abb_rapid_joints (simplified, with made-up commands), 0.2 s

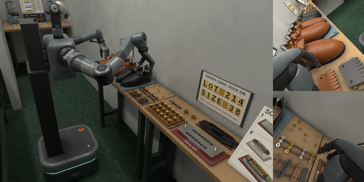R joints 35 82 -15 120 76 -104 46, 497 -363 953, -37 -11 -92, 92 -20 -34, 71, tips 17 -13 122, 29 105 123, 6 44 75, -13 41 67. L joints 11 65 4 98 101 -91 -63, 496 400 805, 2 0 -100, -22 98 0, 45, tips 17 -4 123, 27 -88 125, 6 -44 75, -13 -40 67. Torso joints 510. Base. Camera -140 -1425 1485, 42 77 -48, 88 -47 3
T_ROB_R: MoveAbsJ [34.8,82.3,-15.3,119.6,76.2,-103.7,45.7], v10, fine, tool0;
T_ROB_R: g_MoveTo 70.9;
T_ROB_R: Set_thumb [16.9,-13.0,121.8];
T_ROB_R: Set_index [29.0,105.0,123.5];
T_ROB_R: Set_middle [5.6,43.8,75.0];
T_ROB_R: Set_ring [-13.1,40.5,66.9];
T_ROB_L: MoveAbsJ [10.8,65.0,4.0,98.4,100.9,-90.6,-62.9], v10, fine, tool0;
T_ROB_L: g_MoveTo 45.1;
T_ROB_L: Set_thumb [17.0,-4.4,123.3];
T_ROB_L: Set_index [27.3,-88.0,124.9];
T_ROB_L: Set_middle [5.6,-43.9,75.0];
T_ROB_L: Set_ring [-13.1,-40.3,66.5];
Set_torso [509.5];
Set_base [0.0,0.0,0.0];

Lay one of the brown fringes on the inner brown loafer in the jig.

T_ROB_R: g_MoveTo 70.7;
T_ROB_R: Set_thumb [16.8,-12.7,121.9];
T_ROB_R: Set_index [29.1,105.9,123.5];
T_ROB_R: Set_middle [5.6,43.5,75.5];
T_ROB_R: Set_ring [-13.0,40.2,67.0];
T_ROB_L: MoveAbsJ [11.3,64.9,3.7,97.9,101.0,-91.0,-63.4], v10, fine, tool0;
T_ROB_L: g_MoveTo 45.3;
T_ROB_L: Set_thumb [17.1,-4.3,123.2];
T_ROB_L: Set_index [27.5,-88.2,124.8];
T_ROB_L: Set_middle [5.6,-43.9,75.3];
T_ROB_L: Set_ring [-13.2,-40.5,66.4];
